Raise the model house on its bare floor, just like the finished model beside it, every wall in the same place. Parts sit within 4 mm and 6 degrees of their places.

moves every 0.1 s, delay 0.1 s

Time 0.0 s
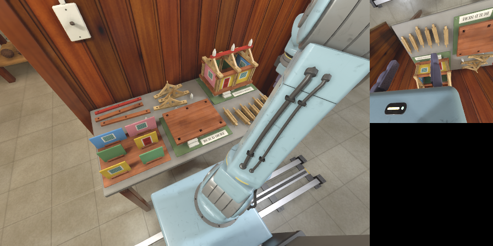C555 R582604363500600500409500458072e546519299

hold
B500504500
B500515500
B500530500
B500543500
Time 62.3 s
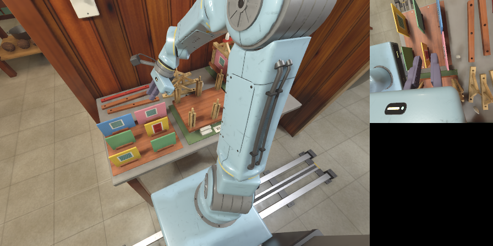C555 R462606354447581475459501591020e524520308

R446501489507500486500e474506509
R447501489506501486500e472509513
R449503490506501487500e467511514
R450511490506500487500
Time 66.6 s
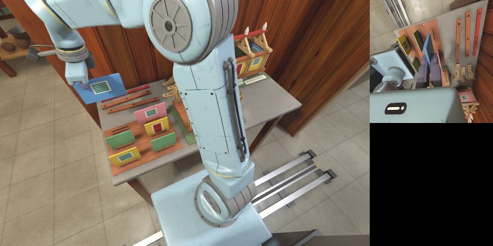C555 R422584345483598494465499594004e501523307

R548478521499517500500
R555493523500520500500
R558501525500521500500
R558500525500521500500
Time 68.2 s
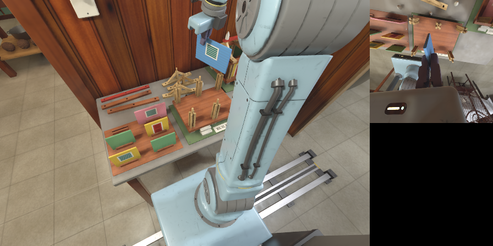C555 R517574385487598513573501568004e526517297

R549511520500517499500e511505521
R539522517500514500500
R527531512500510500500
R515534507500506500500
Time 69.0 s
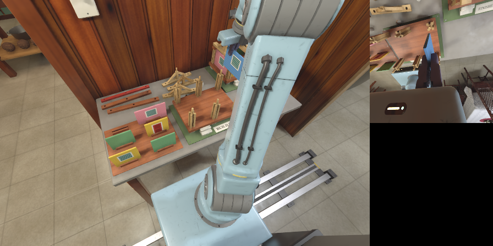C555 R544593396492598516591501542004e531521311

R500523500
R500518500
R499509500
hold
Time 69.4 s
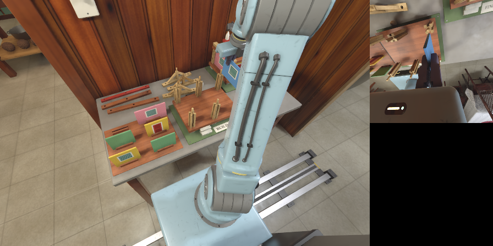C555 R544603396492598515591501541004e531522314

hold
R500500500
hold
R500501500500500499500
R500502500
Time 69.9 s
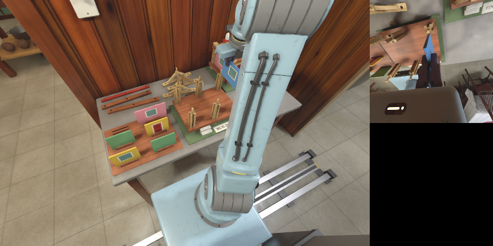C555 R544604396492598516591501542004e531522315

R500502500
R500502500
R500503500
R500504500
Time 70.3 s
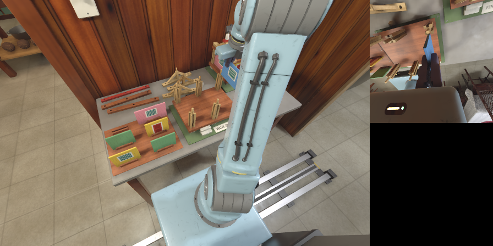C555 R543605396493599516591500542004e531522315

R500504500
R500504500
hold
hold
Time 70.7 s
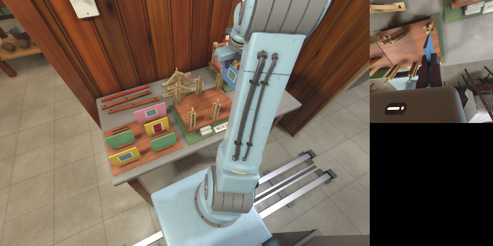C555 R543607396493599516591500542004e531523316

hold
R500510500
R500522500
R500532500
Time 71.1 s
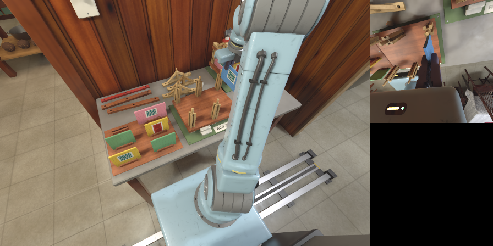C555 R543610396493598516591500542004e531523316

R500535500
R500533500
R500526500
R500517500
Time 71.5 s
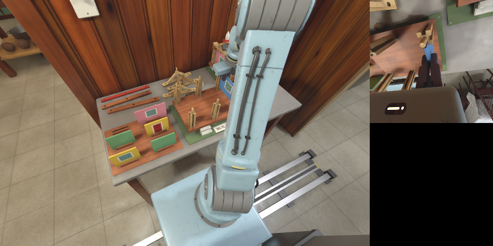C555 R543624396493599515591500541004e532526323

R500510500
R500504500
hold
hold
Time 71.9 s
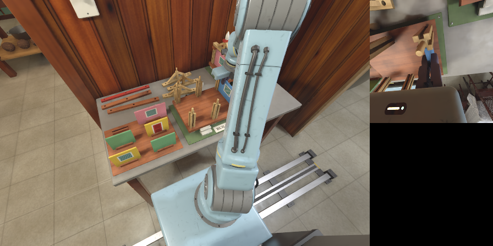C555 R543628396493599516591500542004e532527326

R500500500500500500510
R500500500500500500507
hold
hold
hold
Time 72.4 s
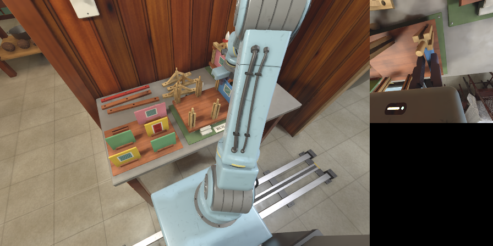C555 R543628396493599516591500542013e532527326

R502499500
R503497501
R502487501e503497493
R500475500
R496461495500497499500
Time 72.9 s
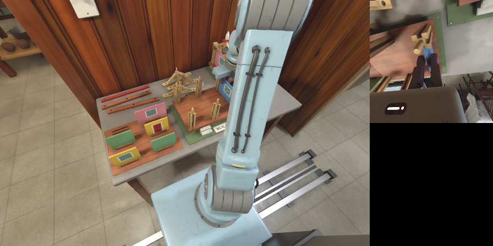C555 R544625396493599515591500542013e533527324

R488453489500493499500
R475461476499485498500
R463477464499477498503
R455490457498473497500
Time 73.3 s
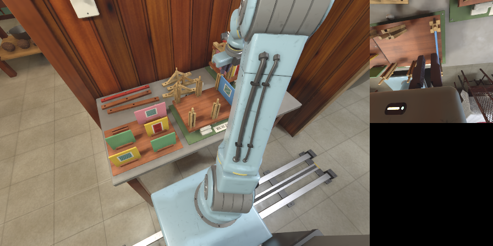C555 R539608391493599515586499552013e530521312

R454497454498471497503
R453501455498471497500
R453501454499471497500
R452501453499470496500
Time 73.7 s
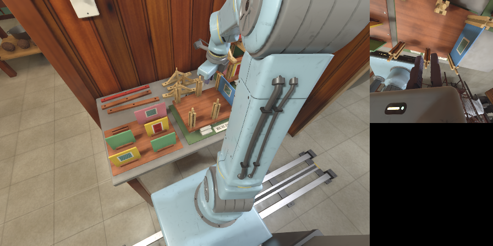C555 R519606372492599509557497582017e526517296

R453501453498470496500
R454501455498471497500
R453500454498471497500
R453500453498471497500
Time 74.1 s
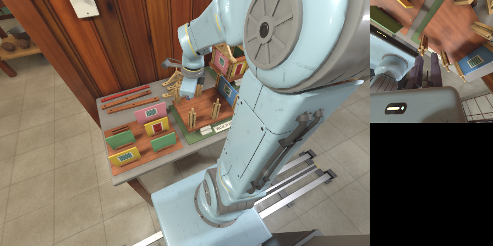C555 R499606353495600505516496599017e525515282

R454503455498471497500
R458512459498474497500
R463523465498478498500
R475536477499485499500
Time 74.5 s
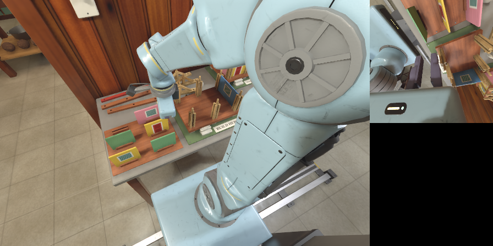C555 R480608333499600501474498597017e524515278

R486544486499491499500
R494540494499496500500
R498530498
R499517499
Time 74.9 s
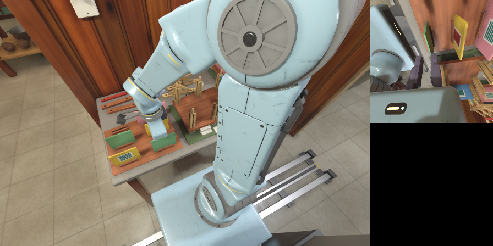C555 R473624326500600500459500591017e517516289

R500506500500500500500
hold
hold
hold
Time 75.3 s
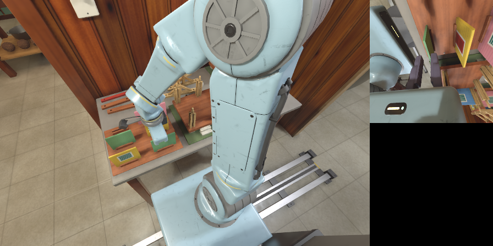C555 R472629326500600500459500591017e515517292

hold
R500508500
R500517500500500500496
R500521500
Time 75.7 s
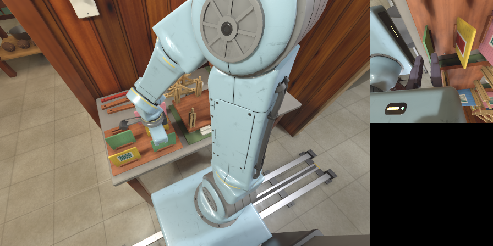C555 R472631326500600500459500591017e514517293

R500517499
R501510498
R501504498
R501500498
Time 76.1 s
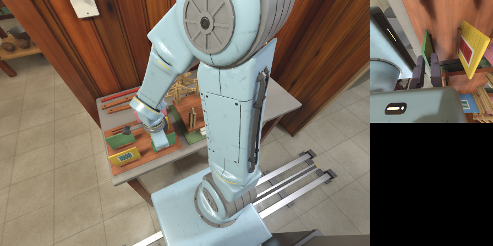C555 R473637325500600500459500591013e511519299

R501500498
hold
hold
R500499500500501500487
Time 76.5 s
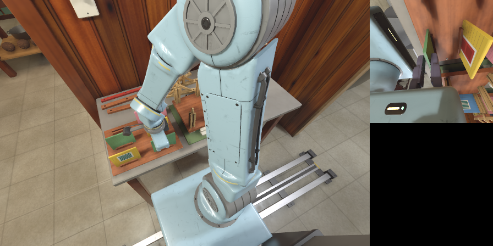C555 R473637325500600500459500591013e511519299

hold
R500500500500500500500
hold
hold
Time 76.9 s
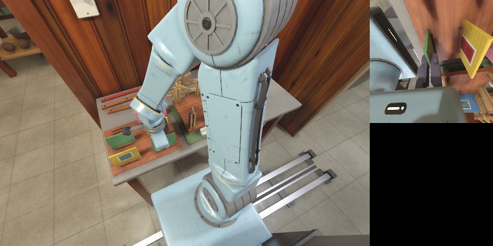C555 R473637325500600500459500591004e511518299

hold
R500490500
R500477500
R500462500
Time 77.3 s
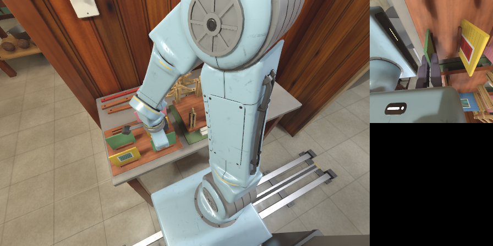C555 R473634325500600500459500591004e512518297

R500452501
R501446501
R501445502
R502444504
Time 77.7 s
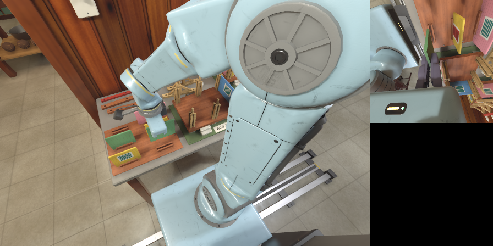C555 R473613325500600500459500591004e521515281

R503443505
R504445507
R507444511
R513449519
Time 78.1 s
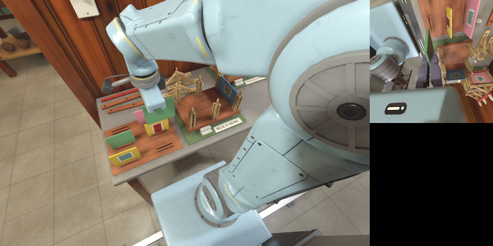C555 R475588328500600500459500591004e527515270

R519458529
R526475540
R532493548
R535500552
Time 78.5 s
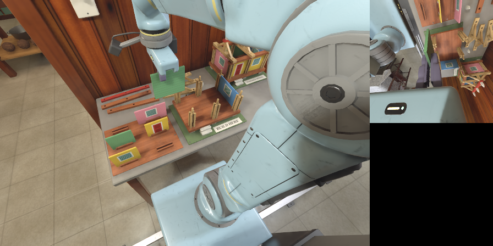C555 R484573341500600500459500591004e527515271

R535501551
R535501550
R535501552
R535500551
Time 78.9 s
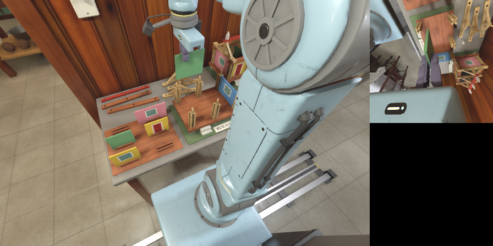C555 R499574363500600499459501591004e524515284

R535500551
R535501551
R532505548501499500500e505511543
R526516538
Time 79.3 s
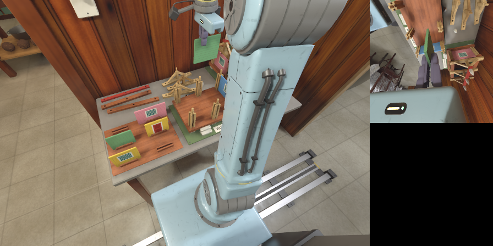C555 R514574385500600499459501591004e523518302

R521527529
R511532518
R506533510
R503532504
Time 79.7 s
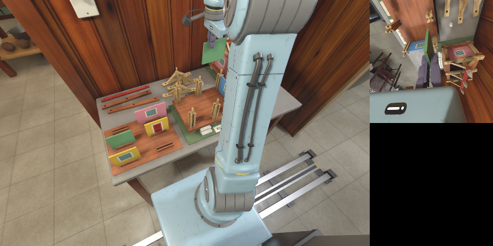C555 R522585396500600500458500591004e525522315

R501529501
R500527500
R500525500
R500520500
